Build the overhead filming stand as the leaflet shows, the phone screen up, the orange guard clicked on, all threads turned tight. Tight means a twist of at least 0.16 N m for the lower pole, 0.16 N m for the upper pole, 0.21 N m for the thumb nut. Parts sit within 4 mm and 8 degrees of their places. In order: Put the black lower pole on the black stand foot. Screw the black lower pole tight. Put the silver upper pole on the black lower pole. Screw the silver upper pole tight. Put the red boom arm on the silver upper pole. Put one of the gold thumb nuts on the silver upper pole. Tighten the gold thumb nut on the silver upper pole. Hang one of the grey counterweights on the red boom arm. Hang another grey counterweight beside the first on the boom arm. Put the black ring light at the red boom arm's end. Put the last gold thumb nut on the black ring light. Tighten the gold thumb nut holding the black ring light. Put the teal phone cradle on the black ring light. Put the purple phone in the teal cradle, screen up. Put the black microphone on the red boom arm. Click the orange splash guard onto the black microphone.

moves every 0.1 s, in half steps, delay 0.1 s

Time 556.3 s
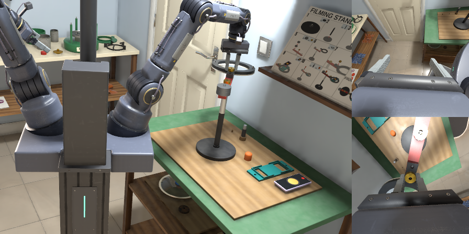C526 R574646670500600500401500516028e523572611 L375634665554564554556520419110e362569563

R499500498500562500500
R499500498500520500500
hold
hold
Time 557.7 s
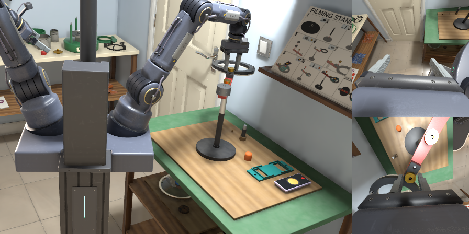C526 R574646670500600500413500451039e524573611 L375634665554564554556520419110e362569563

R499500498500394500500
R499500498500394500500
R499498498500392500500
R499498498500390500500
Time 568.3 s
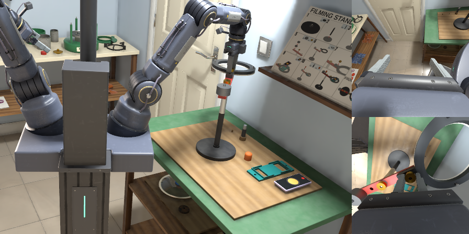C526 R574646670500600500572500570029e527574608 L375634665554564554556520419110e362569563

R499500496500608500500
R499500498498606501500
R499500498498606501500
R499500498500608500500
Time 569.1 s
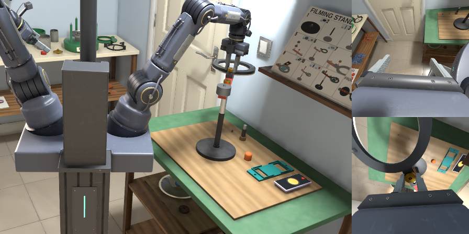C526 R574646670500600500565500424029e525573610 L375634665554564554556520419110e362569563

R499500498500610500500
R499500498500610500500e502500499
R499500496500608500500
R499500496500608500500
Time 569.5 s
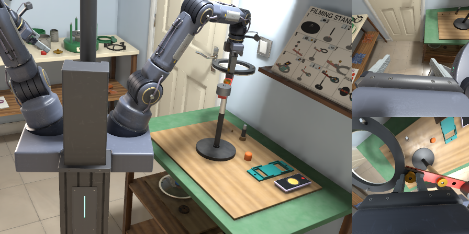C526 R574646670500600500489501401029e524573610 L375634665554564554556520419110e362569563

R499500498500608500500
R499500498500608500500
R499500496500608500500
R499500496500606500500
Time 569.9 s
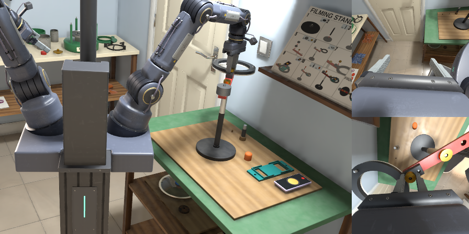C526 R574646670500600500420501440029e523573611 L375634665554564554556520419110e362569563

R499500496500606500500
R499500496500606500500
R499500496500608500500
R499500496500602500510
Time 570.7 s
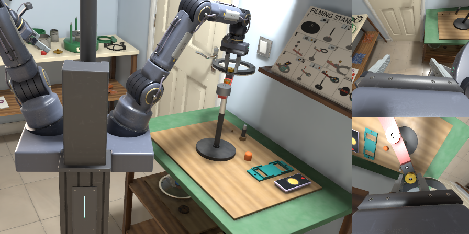C526 R574646669500600500415500552039e522572612 L375634665554564554556520419110e362569563

hold
hold
R498498501500454500500e506502493
R498498501500410500500
R501500497500396500500
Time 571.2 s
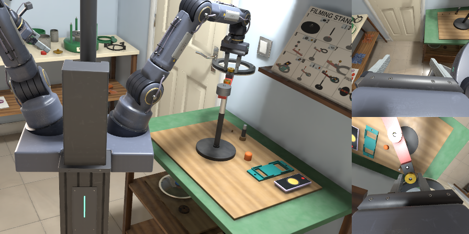C526 R574646670500600500405500530039e523573611 L375634665554564554556520419110e362569563

R499500498500396500500
R499498498500394500500
R497498499500394500500
R499498498500394500500
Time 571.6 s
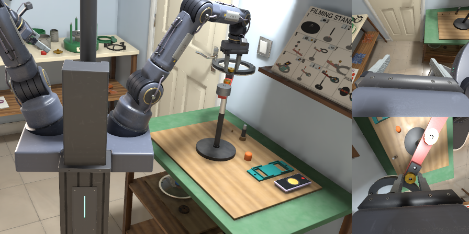C526 R574646670500600500412500453039e524573611 L375634665554564554556520419110e362569563

R499498496500394500500
R499498498501394502500
R497498499501396502500e509504495
R499500498500396500500
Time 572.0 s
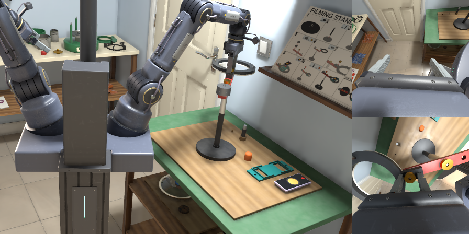C526 R574646670500600500472500404039e524573610 L375634665554564554556520419110e362569563

R499500498500392500500
R499498498500394500500
R499498498500394500500
R499498498500392500500
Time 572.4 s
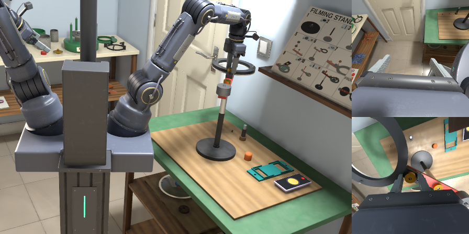C526 R574646669500600500550500413039e525573610 L375634665554564554556520419110e362569563

R499498498500396500500
R497498499502394499500
R497498499502394499500e507504491
R499498498500394500500
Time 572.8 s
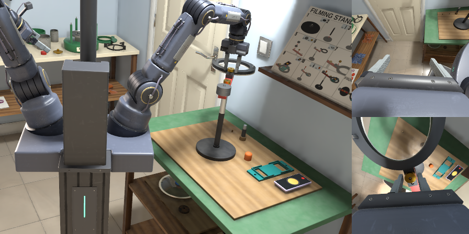C526 R573646670500600500597500476039e526574609 L375634665554564554556520419110e362569563

R501500497500396500500
R499500498500394500500
R499498496500394500500
R497498499500394500500
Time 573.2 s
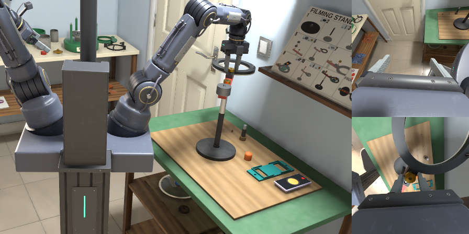C526 R574646669499600500585501553039e527574608 L375634665554564554556520419110e362569563

R499498498500394500500
R499500498500396500500
R499500498502394499500
R497498499502396499500e507502491
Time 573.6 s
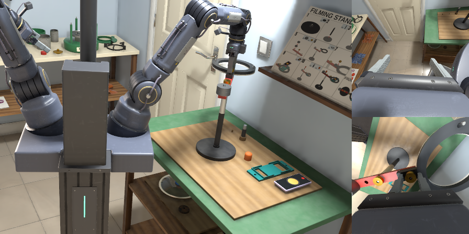C526 R574646669500600499521501598039e528575607 L375634665554564554556520419110e362569563

R497498499500392500500
R499498498500394500500
R499498498500402500500
R499498498500438500500
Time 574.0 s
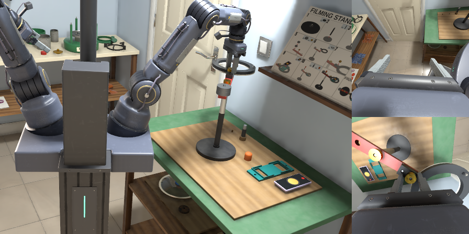C526 R574646669500600500444500583039e530575606 L375634665554564554556520419110e362569563

hold
hold
R499498498502500499461
hold
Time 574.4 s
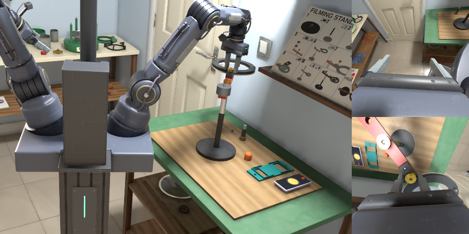C526 R574646669500600500430500572039e530575606 L375634665554564554556520419110e362569563

hold
hold
hold
hold
R499498498500546500500
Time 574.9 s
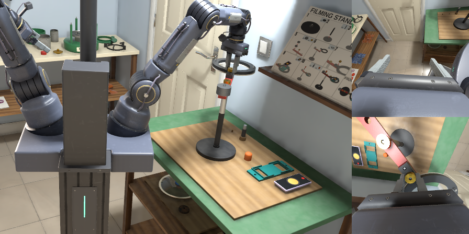C526 R574646669500600500430500572028e530575606 L375634665554564554556520419110e362569563

R499498498500592500500
R499498498500606500500
R499500498498610501500
R499500498498608501500e499500503
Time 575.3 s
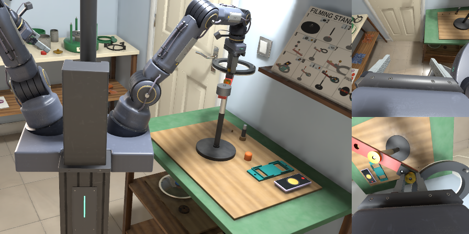C526 R574646670500600500488500599028e528575607 L375634665554564554556520419110e362569563

R499498496500606500500
R499498496500610500500
R499500496498608501500
R499500496498608501500
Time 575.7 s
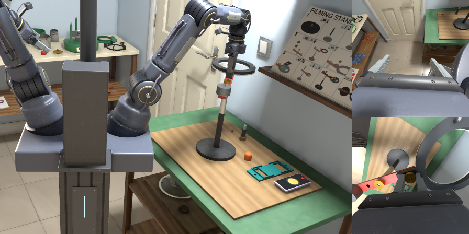C526 R574646670500600500571500570028e527574608 L375634665554564554556520419110e362569563

R499500496500608500500
R499500496500610500500
R499500496498606501500e503502501
R499500496498606501500
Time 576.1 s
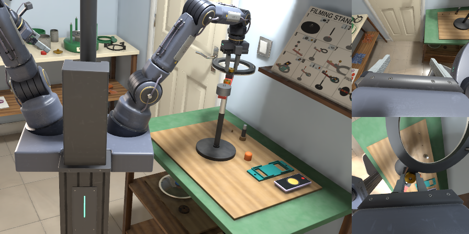C526 R574646670500600500600500495028e526574609 L375634665554564554556520419110e362569563

R499500496500608500500
R499500496500606500500
R499500496500608500500
R499500496500610500500
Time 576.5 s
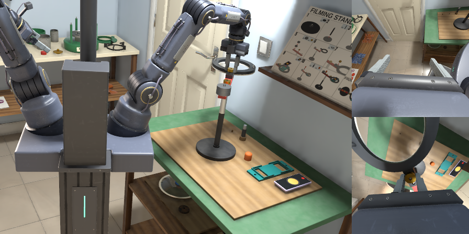C526 R574646670500600500573500431028e525573610 L375634665554564554556520419110e362569563

R499500496500610500500
R499500496500608500500
R497500497500606500500
R497500497500588500500
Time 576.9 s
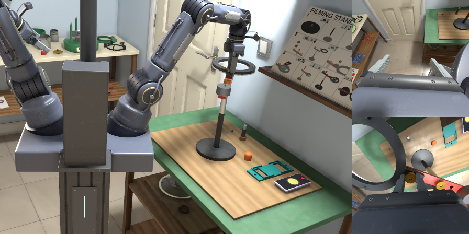C526 R574647670500600500500500400028e524573610 L375634665554564554556520419110e362569563

R499500496500570500500e503502497
R499500498500552500500
R499500498500536500500
R499498496500518500500
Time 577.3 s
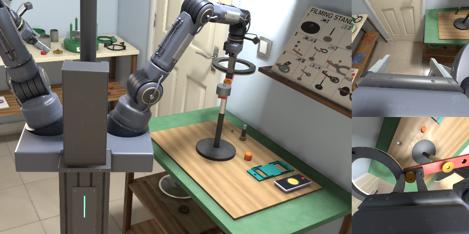C526 R574647670500600500455500411029e524573610 L375634665554564554556520419110e362569563

R499498496500506500500
hold
hold
R499498498500524500500
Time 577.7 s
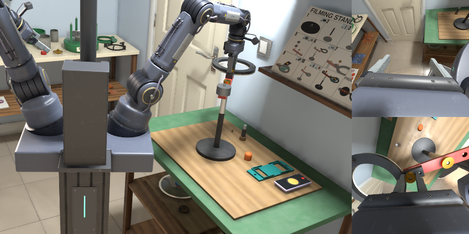C526 R574647670500600500450500413028e524573610 L375634665554564554556520419110e362569563

R499498498500542500500
R499498496500534500500
hold
hold
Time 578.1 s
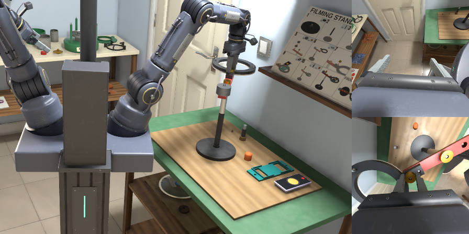C526 R574647670500600500434500425028e524573610 L375634665554564554556520419110e362569563

R499498498500504500511
hold
hold
hold
hold
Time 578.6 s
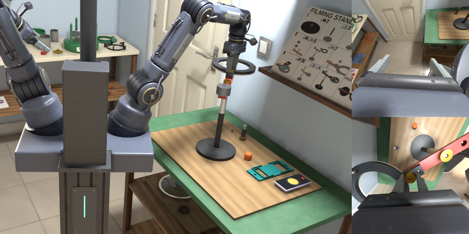C526 R574647669500600500434500425039e524573610 L375634665554564554556520419110e362569563

hold
R497500499
hold
hold
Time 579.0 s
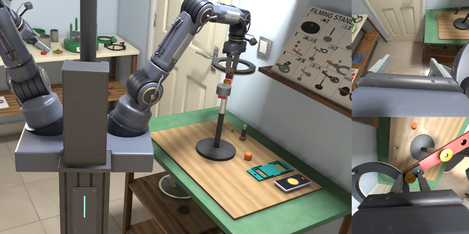C526 R574647669500600500433500426039e524573610 L375634665554564554556520419110e362569563

R499498498
hold
R499494496500500500540
R503472490501496497540
R509452479502492495540
R524458451505484490540
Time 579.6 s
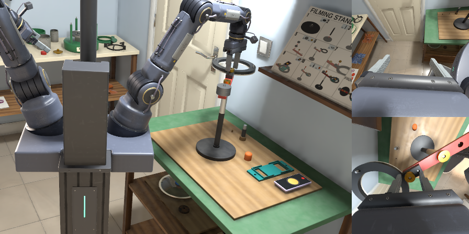C526 R575641667502600501435502424062e522571609 L375634665554564554556520419110e362569563

R539480420505476485533
R549496401505472483500
R549508401502472482500
R550514403500472483500
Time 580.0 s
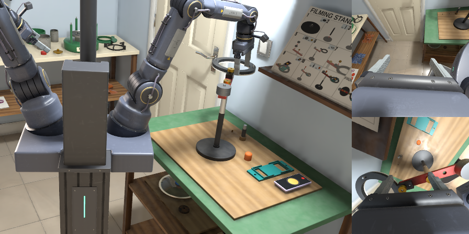C526 R585640648514599506452512413095e512567603 L375634665554564554556520419110e362569563

R550518405498472484500
R549524407495474487500
R548530405493474488500
R548540410492472490500
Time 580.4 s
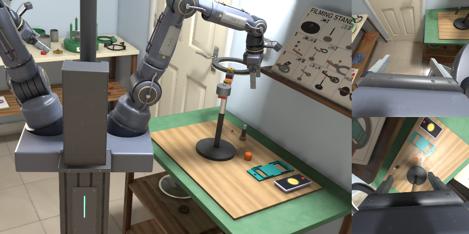C526 R596645628523597507473514405095e511566603 L375634665554564554556520419110e362569563

R547548414490472491500
R546560423489474493500
R543570433490474495500
R539584445490472497500
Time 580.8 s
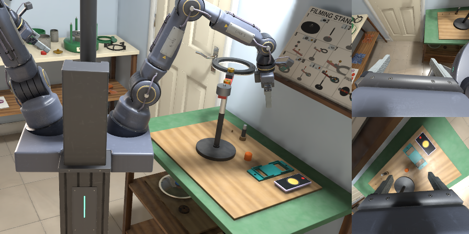C526 R607658611526596506493508401095e520570605 L375634665554564554556520419110e362569563

R535592457490472497500e564534494
R531596474491474499500e564538489
R526602484490474502500e567544490
R520604497492472501500
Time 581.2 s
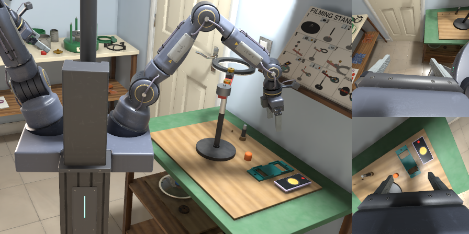C526 R614680604525597504514500401095e535579603 L375634665554564554556520419110e362569563

R517602505494472502500
R516606509497472503500
R515604512499472503500
R513598512500472504500
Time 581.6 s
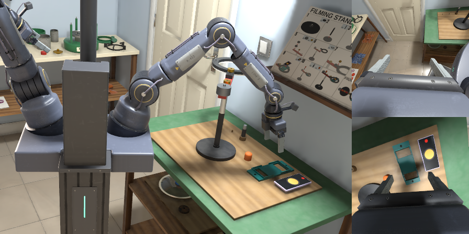C526 R618704606522597506535498406095e549592601 L375634665554564554556520419110e362568563

R511592513501474504500
R509574512503478501500
R507550508500486500500
R501526504500492500500
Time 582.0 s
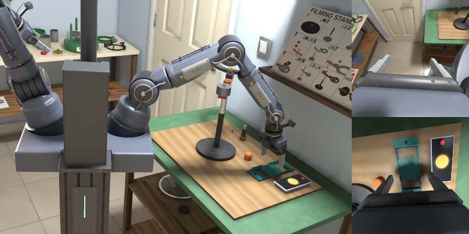C526 R621721608518598510550500413095e558605599 L375634665554564554556520419110e362568563

R499506503
hold
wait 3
R498496501
hold
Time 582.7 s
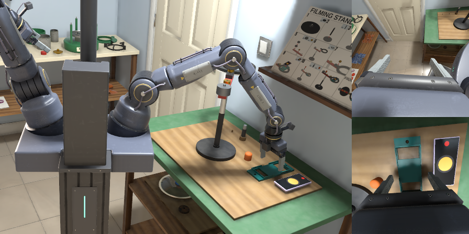C526 R621722609518598510551500414095e558606599 L375634665554564554556520419110e362568563

hold
hold
R501514504
R504530505
R506538504
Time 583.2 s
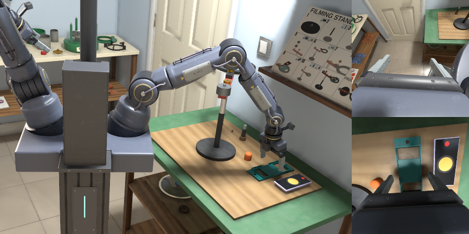C526 R621725610518598511551500414095e560609599 L375634665554564554556520419110e362569563

R506534504
R503524503
R500514500
R500506500
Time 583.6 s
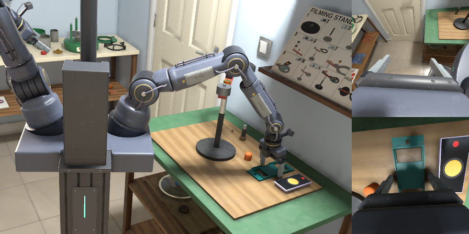C526 R622731610518598510551500414095e562613600 L375634665554564554556520419110e362568563

hold
hold
R497498499500500500460
R497498499500500500460
R497498499500500500460
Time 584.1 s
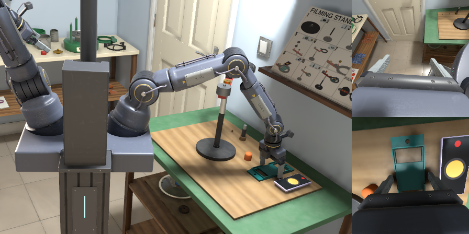C526 R622732610518598510551500414095e562614600 L375634665554564554556520419110e362568563

R500498500500500500460
R500498500500500500460
R497498499500500500490
R497498499500500500490
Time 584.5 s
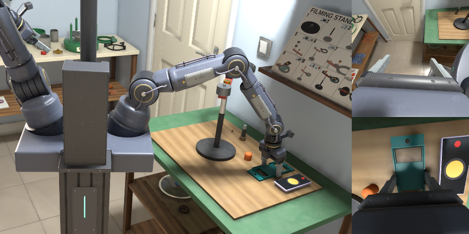C526 R623732610518598510551500414077e562614600 L375634665554564554556520419110e362568563

R498498501500500500490
hold
hold
R497498499
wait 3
R497478499500502500500
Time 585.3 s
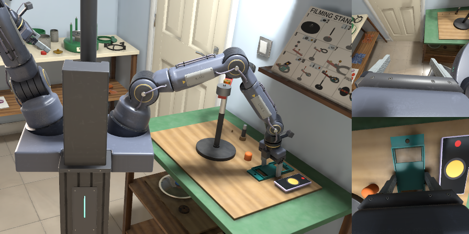C526 R622732610518598511551500414077e562614600 L375634665554564554556520419110e362568563

R497454499
R495428498500504500500
R489410493500508500500
R484398491500510500500
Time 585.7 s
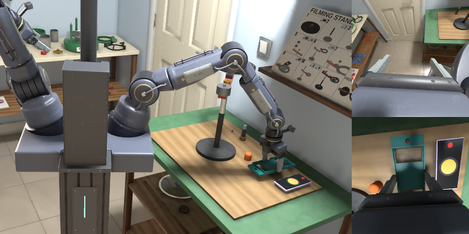C526 R622720610518598510549500413077e557603600 L375634665554564554556520419110e362568563

R479394489500510500500
R475396490501510502500
R472394489501510504500
R471394490502510506500
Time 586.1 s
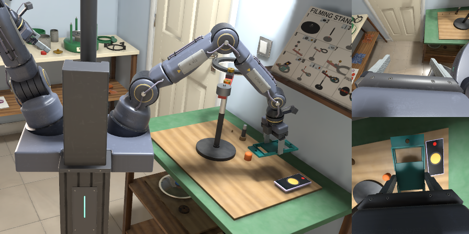C526 R617697608518598509542500409077e545588601 L375634665554564554556520419110e362568563

R469394492504510505500
R466396493505512507500
R464400494503512509500
R460398496504512511500
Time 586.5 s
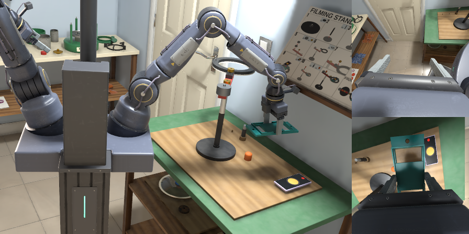C526 R610675606515598510534505406077e532577602 L375634665554564554556520419110e362569563

R455398499505514513500
R450402503505514513500
R446408509505512513500
R437416521506514515500
